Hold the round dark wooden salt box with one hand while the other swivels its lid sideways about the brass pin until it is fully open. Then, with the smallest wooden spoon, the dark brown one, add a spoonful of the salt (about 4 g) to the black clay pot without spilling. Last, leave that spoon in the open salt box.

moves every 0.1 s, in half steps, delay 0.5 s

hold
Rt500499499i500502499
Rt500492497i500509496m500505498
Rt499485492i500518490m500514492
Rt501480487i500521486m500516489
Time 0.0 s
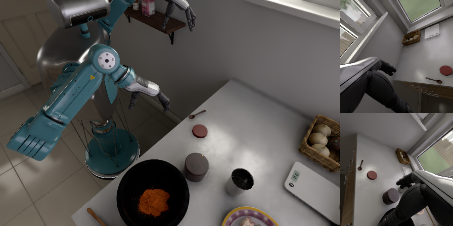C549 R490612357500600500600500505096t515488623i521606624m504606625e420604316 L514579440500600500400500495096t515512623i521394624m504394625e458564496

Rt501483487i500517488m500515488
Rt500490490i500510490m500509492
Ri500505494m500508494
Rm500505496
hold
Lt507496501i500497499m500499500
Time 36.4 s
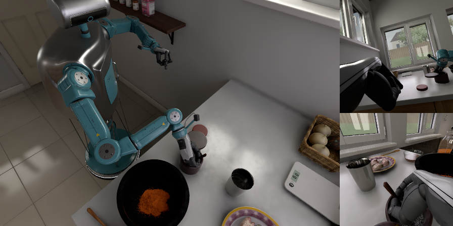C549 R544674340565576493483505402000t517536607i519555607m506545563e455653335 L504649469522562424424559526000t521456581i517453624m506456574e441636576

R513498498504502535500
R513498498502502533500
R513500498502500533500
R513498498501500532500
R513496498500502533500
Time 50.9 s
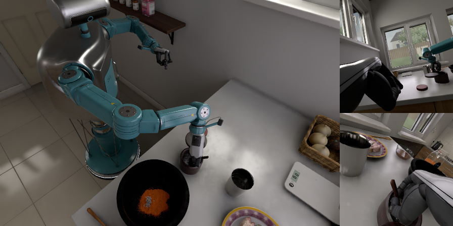C549 R543675340517598495469501405000t518538606i519555607m506545563e475617345 L504649469522562424424559526000t521456581i517453624m506456574e441636576

R503476498508496504500
R500476497506496501500
R502482499504498499500
hold
R500498500
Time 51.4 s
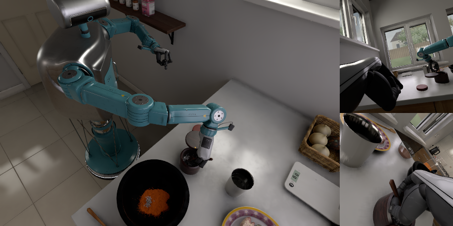C549 R545674340492600505471502404000t518538606i519555607m506545563e483619360 L504649469522562424424559526000t521456581i517453624m506456574e441636576

hold
hold
hold
hold
hold
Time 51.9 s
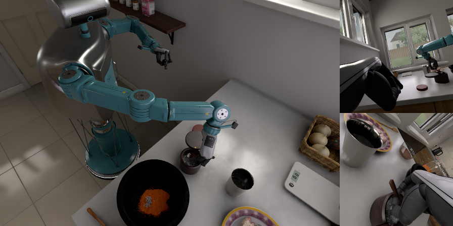C549 R545669340490599510473507404000t518538606i519555607m506545563e484617362 L504649469522562424424559526000t521456581i517453624m506456574e441636576

R500496500500498500500
R501492502501494502500t501503499
R500486503501490502500
R499480506502486503500
R498474504504482505500
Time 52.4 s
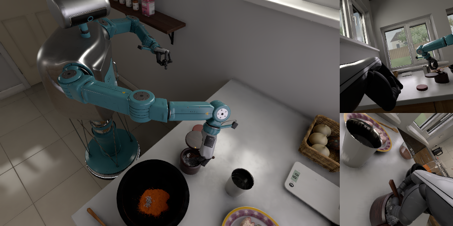C549 R545669340490599510473507404000t518538606i519555607m506545563e484616361 L504649469522562424424559526000t521456581i517453624m506456574e441636576

R498470504505478506500
R499468506506474508500
R498468507507470510500
R496472508507468512500e495478494
R496476505508470514500e500478503
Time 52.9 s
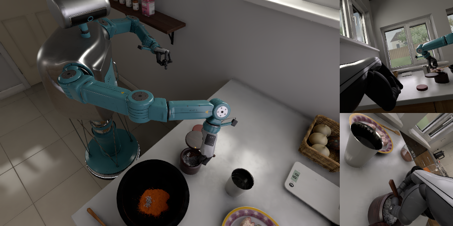C549 R545666340488599510479507402000t518537606i519555607m506545563e483615359 L504649469522562424424559527000t521456581i517453624m506456574e441636576

R495484504509474518500
R489492496509478518500
R475504474506492515500
R460512450504506509500
R453516438503514508500
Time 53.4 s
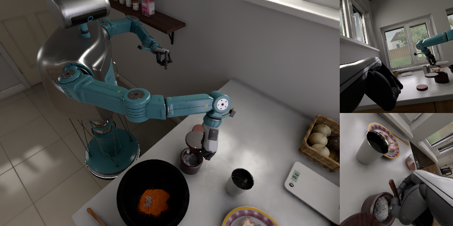C549 R544658342477597511503512401000t518537606i519555607m506545563e481610356 L504649469522562424424559526000t521456581i517453624m506456574e441636576

R452514436504516505500
R453512438502518503500
R454512435500518503500
R454510435500518503500
R452508436501518504500
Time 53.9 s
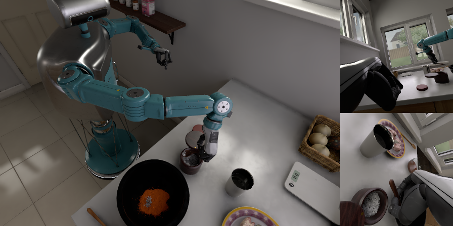C549 R539657337463592513513519403000t518537606i519555607m506545563e480609354 L504649469522562424424559526000t521456581i517453624m506456574e441636576

R450506437501518504500
R450506437501516502500
R453504438500516497500
R454502442500516493500
R464498459498512484500e438492454
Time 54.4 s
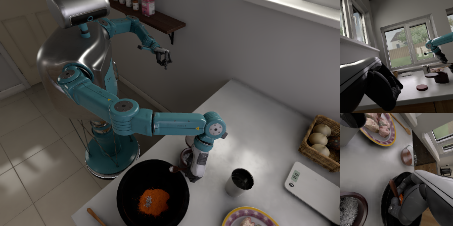C549 R526660320462590521497521402000t518537606i519555607m506545563e472611342 L504649469522562424424559527000t521456581i517453624m506456574e441636576

R475496476497506472500
R483494490496502465500
R488494497496500465500m500500501
R491494502496500465500
R491492502496500465500t501505498i501495497
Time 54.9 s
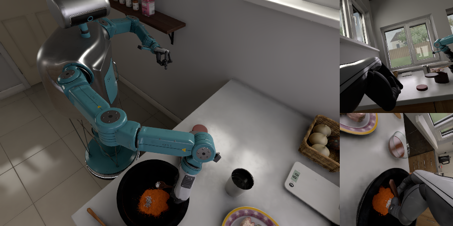C549 R514662304467590527482522404000t518537606i519555607m506545563e463612333 L504649469522562424424559527000t521456581i517453624m506456574e441636576

R490492503495500464500t501506497i501494496
R488494501494500465500t501507497i501493496m500500499
R487496502496500465500t500507496
R487496502496500465500t500506497i501495499
R486496501496500465500i501495498
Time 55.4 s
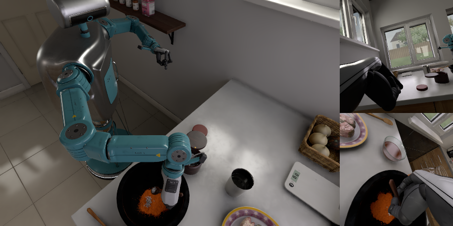C549 R511661301495597525486524404000t518537606i519555607m506545563e444613320 L504649469522562424424559527000t521456581i517453624m506456574e441636576

R484498502496500465500t500506497
R484498502496500465500t500507497i500494498e430526500
R484498502496500465500e431528504
R488498501496500475500t500505497i500495498m500500499e454524505
Rt500501499i500499500m500501498e481508502
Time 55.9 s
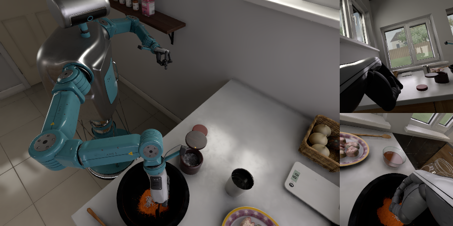C549 R509659301526594521494523403000t519541605i520552606m506545563e425618315 L504649469522562424424559527000t521456581i517453624m506456574e441636576

Rt500500499i501500500m500500501
Ri500501500m500499504
R500500500500500500500m500499505
Ri500499500m500499504
Rt500502500
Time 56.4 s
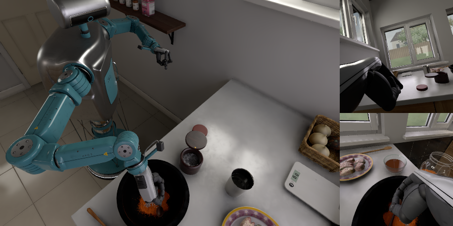C549 R506658302553583518500521402000t518541606i519551607m506545562e408624314 L504649469522562424424559527000t521456581i517453624m506456574e441636576

Rt501505498i501495498
Rt500504498i500497498m500501497
Rt500501499i500499499m500501498
Rm500500499
Rm500499502
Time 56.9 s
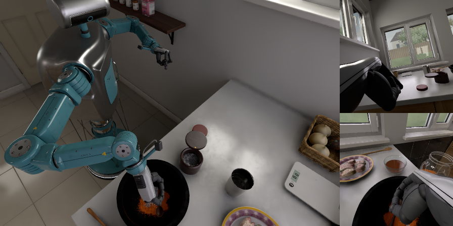C549 R506658302553583517501520402000t518540605i519552607m506544566e408624314 L504649469522562424424559526000t521456581i517453624m506456574e441636576

Ri500499500
Rm500500502
hold
Rm500500501
hold
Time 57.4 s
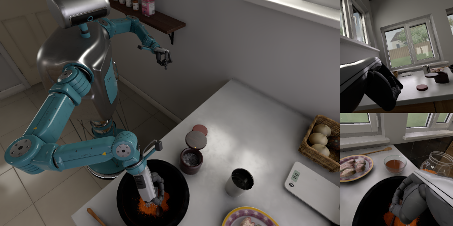C549 R506658302553583517500520402000t517540606i519552607m506545565e408624314 L504649469522562424424559526000t521456581i517453624m506456574e441636576

hold
hold
hold
hold
hold
Rt500502500i500498499
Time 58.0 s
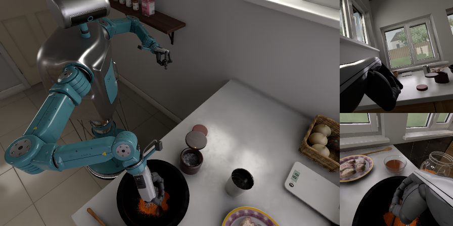C549 R506658302553583517500520402000t517540606i519552608m506544567e408624314 L504649469522562424424559526000t521456581i517453624m506456574e441636576

R500502500m500500501
R498508501497494500500t500498501i499503500m500500502
R497514502494488502500t500492501i499510501m500499504
R495522504490480503500t500488501i498513500m500498504
R496528505485474504500m500499504
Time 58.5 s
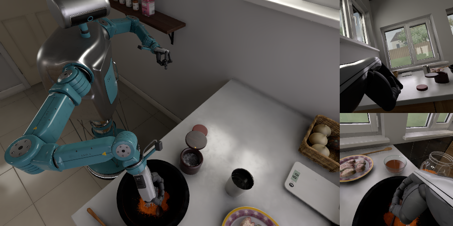C549 R506658302553583517500520402000t517540606i519552608m506544568e408624314 L504649469522562424424559526000t521456581i517453624m506456574e441636576

R496532505484468505500t500494501
R496530505484468505500t500498499i500502500m500502502
R496524505484468505500t500499499m500501501
R498520504482468506500
R498518504482466506500
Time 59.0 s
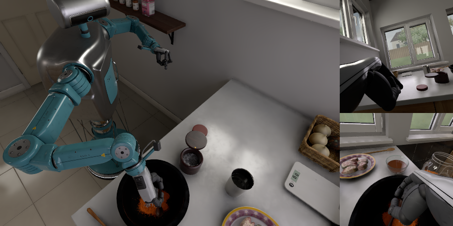C549 R505661302551584518508516402003t517534607i518561608m506543571e406624314 L504649469522562424424559527000t521456581i517453624m506456574e441636576

R500514503483466508500
R498512501483468508500e494504505
R501510502485468506500
R501508502485468506500
R501506502484468509500
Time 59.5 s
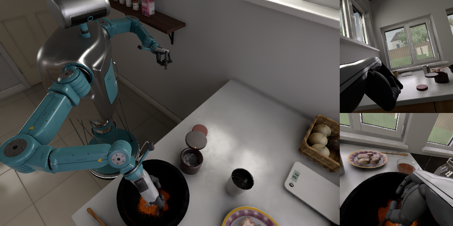C549 R504668303542589518536502407012t517528606i518566608m506543574e401625315 L504649469522562424424559526000t521456581i517453624m506456574e441636576

R500504503484468509500
R501504502484466509500
R501502502484466509500
R501502502486468511500
R502504503487468510500
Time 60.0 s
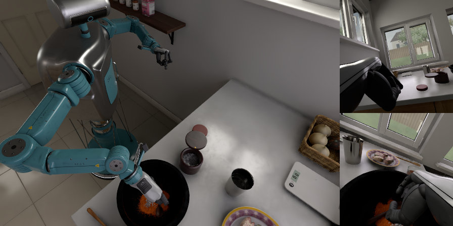C549 R504671304531594515562492422012t517528606i518566608m506543574e400624315 L504649469522562424424559527000t521456581i517453624m506456574e441636576

R504504502487466510500
R501502502486466511500
R501502502486466511500
R502502503486466511500
R502504503487468512500
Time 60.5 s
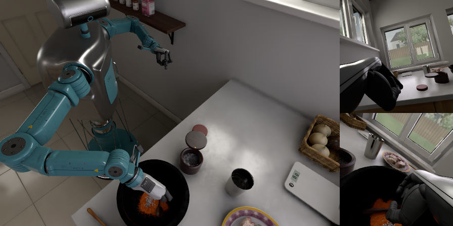C549 R503672304519598509583489446012t517528606i518566608m506543574e401623315 L504649469522562424424559526000t521456581i517453624m506456574e441636576

R501502502487468512500
R501506502488468511500
R500518503492476509500
R500532503492484506500
R498542501e508506497
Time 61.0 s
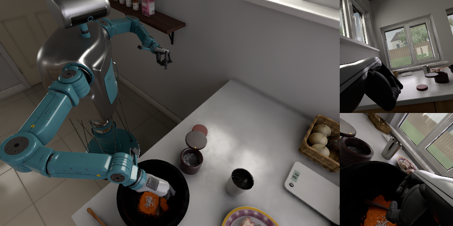C549 R504673304508600500597492475012t517528606i518566608m506543574e404621314 L504649469522562424424559526000t521456581i517453624m506456574e441636576

R500544500e504506499
R500540500e506504498
R500530500e509500498
R500516500e504500499
Re502500499
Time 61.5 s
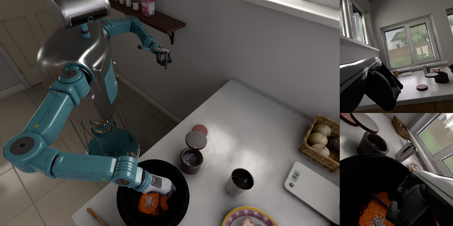C549 R503677305500600492600500499012t517528606i518566608m506543574e408621314 L504649469522562424424559526000t521456581i517453624m506456574e441636576

hold
hold
hold
hold
hold
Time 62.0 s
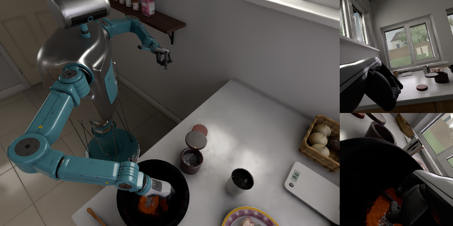C549 R503686305500600491600500500012t517528606i518566608m506543574e410621314 L504649469522562424424559527000t521456581i517453624m506456574e441636576

hold
R500510500
R500520500
R500524500
R500522500
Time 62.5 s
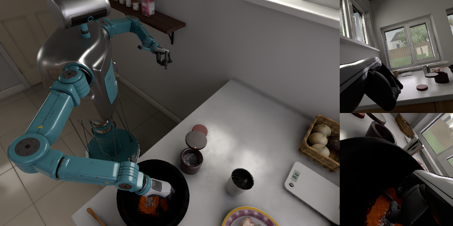C549 R503686305500600491600500500012t517528606i518566608m506543574e410621314 L504649469522562424424559526000t521456581i517453624m506456574e441636576

R500520500
R498518501
hold
hold
hold
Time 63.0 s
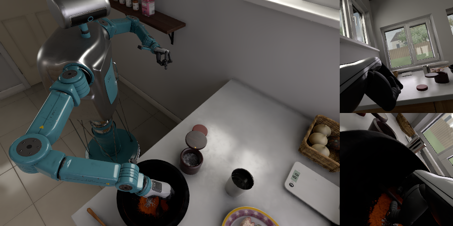C549 R503689305500600491600500500012t517528606i518566608m506543574e410621314 L504649469522562424424559527000t521456581i517453624m506456574e441636576

R497508500
Ri499501502
hold
Rt500500501
Ri499502502
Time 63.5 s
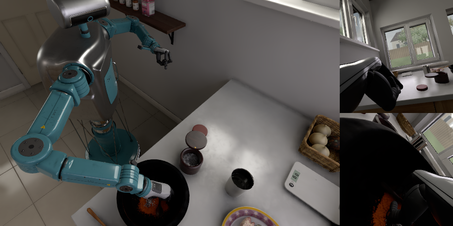C549 R504691305501600491600499500012t517528606i518565607m506543574e411621314 L504649469522562424424559526000t521456581i517453624m506456574e441636576

hold
hold
Rt501499501i499502502
hold
hold
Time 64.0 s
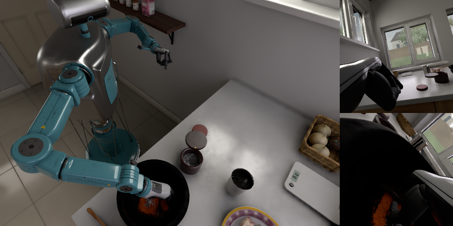C549 R504691305501600491600499500012t517528606i518565607m506543574e411621314 L504649469522562424424559526000t521456581i517453624m506456574e441636576

Ri499502503
Ri499503503
hold
hold
hold
